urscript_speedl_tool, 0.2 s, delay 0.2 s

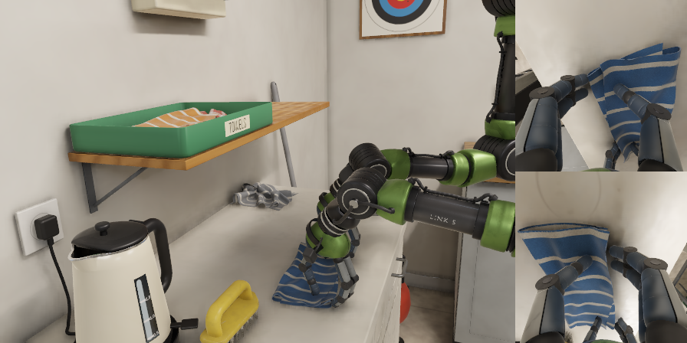R 165 462 918, -1 100 1, 96 1 -29, 25, tips 0 -21 146, 12 20 146, -12 21 147. L 116 461 746, -1 100 0, -77 -1 64, 36, tips 0 27 146, 12 -26 147, -12 -26 147. Base. Camera 482, -1 26 96, 100 5 0

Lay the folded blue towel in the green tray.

speedl(in_tool([0.000, 0.002, -0.001, 0.00, 0.00, 0.00]), a=5) # right
rq_move(205) # right
set_thumb([0.000, 0.000, 0.000]) # right
set_index([0.000, 0.000, 0.000]) # right
set_middle([0.000, 0.000, 0.000]) # right
speedl(in_tool([-0.001, -0.002, -0.001, 0.00, 0.00, 0.00]), a=5) # left
rq_move(182) # left
set_thumb([0.000, 0.000, 0.000]) # left
set_index([0.000, 0.000, 0.000]) # left
set_middle([0.000, 0.000, 0.000]) # left
set_base([0.000, 0.000, 0.00])
